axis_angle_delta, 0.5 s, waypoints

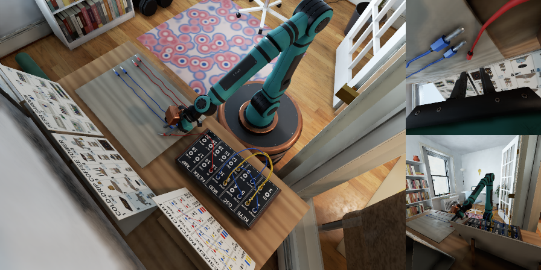R 636 -263 63, 68 -46 -57, 56 83 0, 29. Base. Camera 1005 149 1113, -39 -23 -89, -60 79 6

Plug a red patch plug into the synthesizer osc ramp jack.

position: 0.1 -0.2 -4.2; rotation: 0.43 0.58 0.69 0.7
base: 0.0 0.0 0.0
